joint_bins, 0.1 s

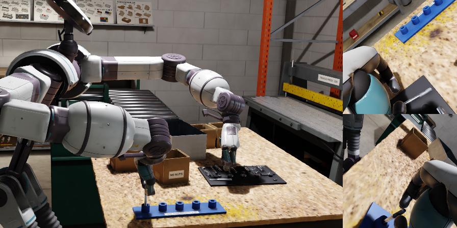R joints 82 95 -73 121 129 -66 -94, 433 -397 75, 13 12 -98, -24 97 9, 6, tips 24 39 133, 27 76 135, 9 55 83. L joints 113 24 -103 88 110 -48 -32, 713 -98 56, -1 5 -100, -5 100 5, 7, tips 25 -38 133, 26 -78 135, 9 -54 92. Torso joints 498. Base. Camera 481 -1726 615, 1 98 -21, 100 0 4

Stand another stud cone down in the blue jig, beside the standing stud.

128 128 128 128 128 128 128 13 128 129 128 128 128 128 128 128 129 128 128 128 128 128 128 128 15 128 128 128 128 128 128 128 128 128 128 128 128 128
